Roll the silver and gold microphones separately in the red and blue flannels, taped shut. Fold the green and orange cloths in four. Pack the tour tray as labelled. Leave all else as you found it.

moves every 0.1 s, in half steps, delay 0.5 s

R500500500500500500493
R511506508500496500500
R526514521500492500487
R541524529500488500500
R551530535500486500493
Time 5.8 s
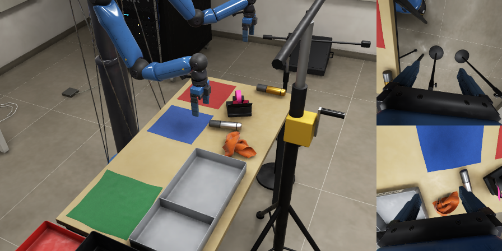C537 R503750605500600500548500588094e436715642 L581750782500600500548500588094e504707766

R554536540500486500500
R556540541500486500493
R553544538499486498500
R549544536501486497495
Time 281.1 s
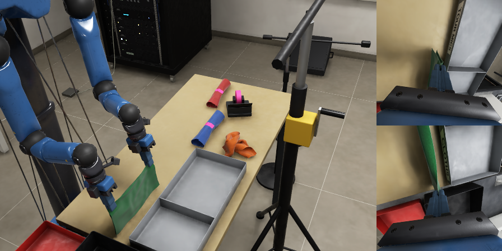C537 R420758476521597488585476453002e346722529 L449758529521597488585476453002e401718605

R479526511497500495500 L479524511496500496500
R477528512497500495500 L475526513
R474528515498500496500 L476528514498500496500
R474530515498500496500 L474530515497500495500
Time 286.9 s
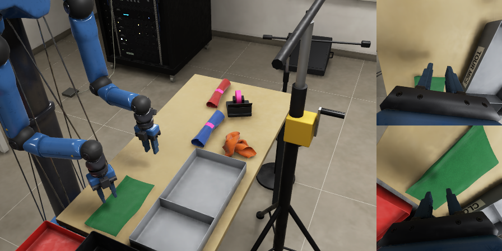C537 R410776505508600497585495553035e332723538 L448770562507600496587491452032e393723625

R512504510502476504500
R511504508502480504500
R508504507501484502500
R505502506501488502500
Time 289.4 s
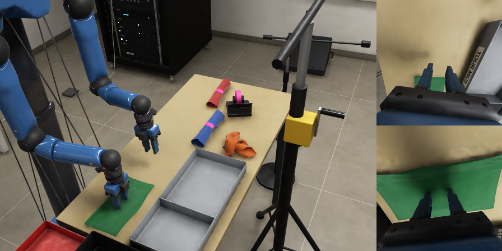C537 R418792512501600500545500589039e342723535 L448770562507600496587491452032e393723625

hold
R500502500500500500500
hold
R498502501500500500495
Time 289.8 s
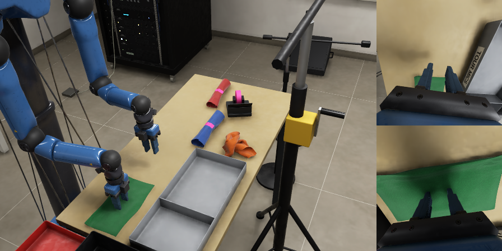C537 R418793512501600500545500589039e342723535 L448770562507600496587491452032e393723625

hold
hold
hold
R500502500500500500495
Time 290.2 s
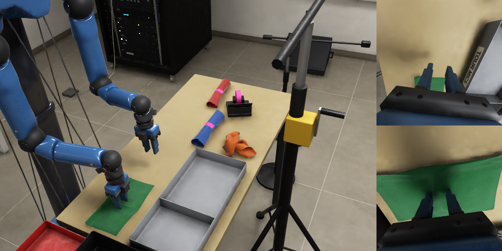C537 R418793512500600500545500589034e342723535 L448770562507600496587491452032e393723625

hold
hold
hold
R500502500500500500494
hold
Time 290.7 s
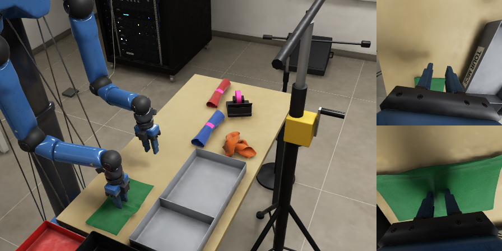C537 R418793512500600500545500589025e342723535 L448770562507600496587491452032e393723625

hold
hold
R498502501500500500495
hold
hold
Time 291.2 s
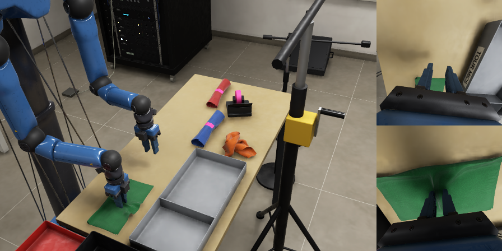C537 R418793512500600500545500589019e342723535 L448770562507600496587491452032e393723625

hold
R497502499500500500493
R497502499500500500493
R500502500
R500502500500500500495
hold
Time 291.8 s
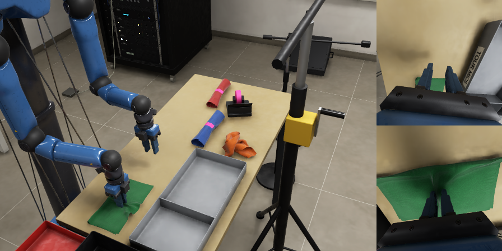C537 R418793512500600500545500589014e342723535 L448770562507600496587491452032e393723625

hold
hold
hold
hold
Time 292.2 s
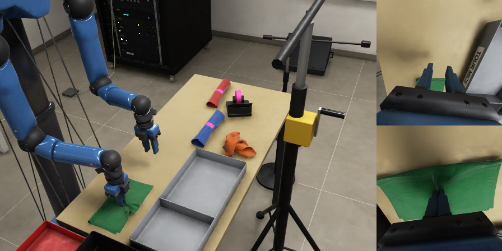C537 R418793512501600500545500589005e342723535 L448770562507600496587491452032e393723625

hold
hold
hold
R498502501500500500510
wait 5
R500502500501500502506
hold
hold
